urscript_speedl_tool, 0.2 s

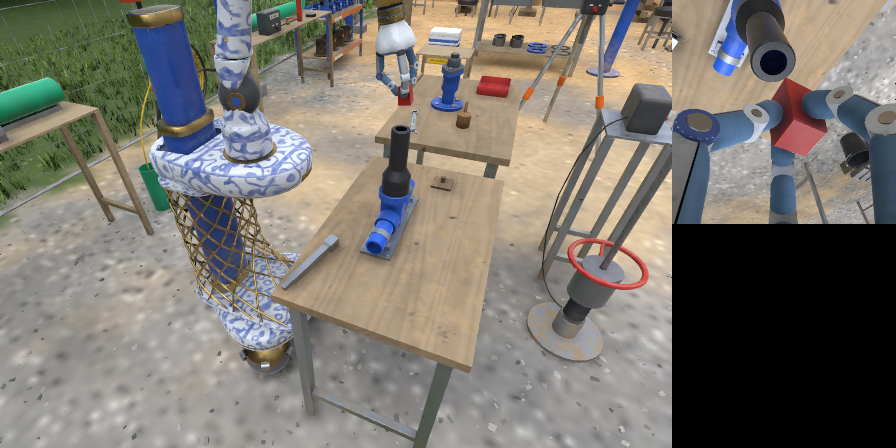R 150 316 885, 21 97 -8, 91 -22 -35, 19, tips 0 -10 144, 20 11 145, -18 9 145. Base. Camera 1433, -1 64 77, 100 2 0

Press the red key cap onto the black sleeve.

speedl(in_tool([0.000, 0.000, 0.000, 0.00, 0.00, 0.00]), a=5)
rq_move(248)
set_thumb([0.000, 0.000, 0.000])
set_index([0.000, 0.000, 0.000])
set_middle([0.000, 0.000, 0.000])
set_base([0.000, 0.000, 0.00])
